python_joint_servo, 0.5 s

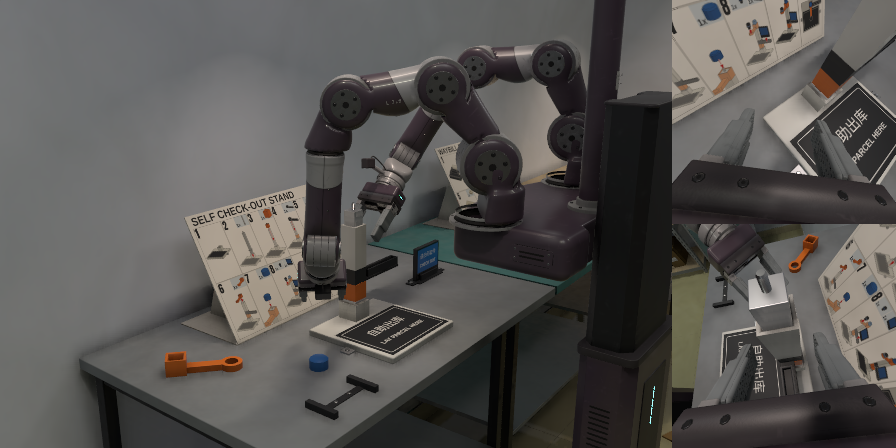R joints -15 19 62 67 -105 -48 -137, 433 77 212, -1 74 -67, 100 1 0, 67. L joints 37 33 54 89 92 47 6, 409 246 120, 49 -55 -68, -73 -68 2, 67. Torso joints 812. Base. Camera -547 1308 676, 63 -73 -27, -76 -65 -1
right.servo_j([-0.259, 0.335, 1.089, 1.162, -1.839, -0.845, -2.388])
right.gripper.move(0.067)
left.servo_j([0.641, 0.578, 0.948, 1.558, 1.612, 0.822, 0.102])
left.gripper.move(0.067)
torso.move(0.812)
base.move(0.000, 0.000, 0.000)

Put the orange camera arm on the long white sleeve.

right.servo_j([-0.015, 0.208, 1.130, 1.275, -1.853, -0.855, -2.425])
left.servo_j([0.655, 0.573, 0.955, 1.521, 1.874, 0.740, 0.206])
